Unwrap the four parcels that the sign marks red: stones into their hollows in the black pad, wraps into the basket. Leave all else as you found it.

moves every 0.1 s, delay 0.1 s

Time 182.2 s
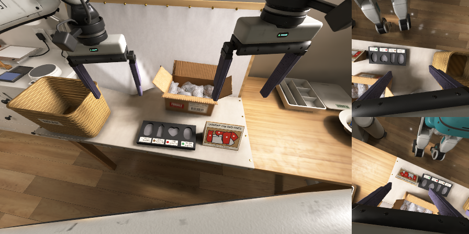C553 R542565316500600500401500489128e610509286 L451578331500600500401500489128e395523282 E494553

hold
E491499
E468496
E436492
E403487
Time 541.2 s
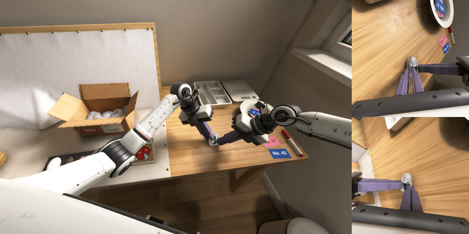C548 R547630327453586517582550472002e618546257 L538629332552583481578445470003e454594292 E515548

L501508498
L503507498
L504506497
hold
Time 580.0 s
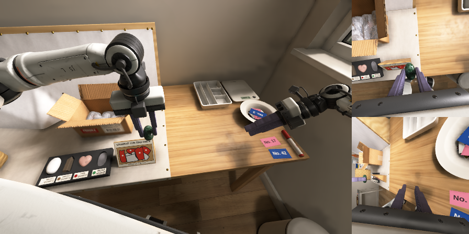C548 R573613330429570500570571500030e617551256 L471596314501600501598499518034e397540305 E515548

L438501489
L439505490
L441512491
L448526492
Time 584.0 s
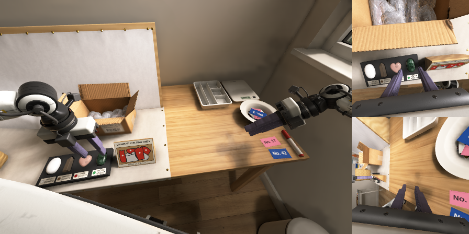C548 R573613330429570500570571500030e617551256 L422614305500600500598500518065e364536259 E515548

L495458483
L496460484
L496466486
L497477490
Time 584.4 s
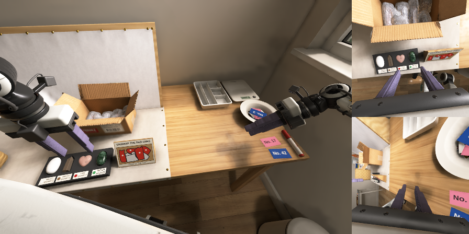C548 R573613330429570500570571500030e617551256 L420596298500600501598500518070e362535250 E515548

L499490496
hold
L500500500
hold
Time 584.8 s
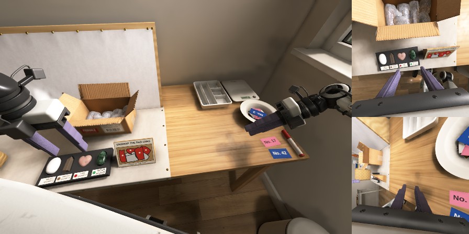C548 R573613330429570500570571500030e617551256 L420591296500600500598500518070e362535248 E515548

hold
hold
hold
hold
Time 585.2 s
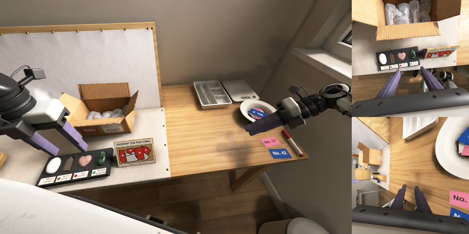C548 R573613330429570500570571500030e617551256 L420591296500600500598500518070e362535248 E515548

hold
hold
hold
hold
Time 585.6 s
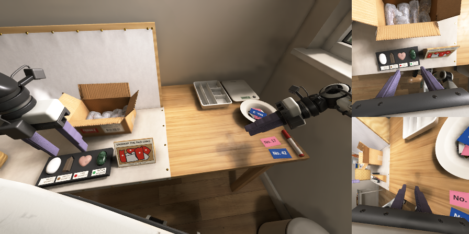C548 R573613330429570500570571500030e617551256 L420591296500600500598500518070e362535248 E515548

done
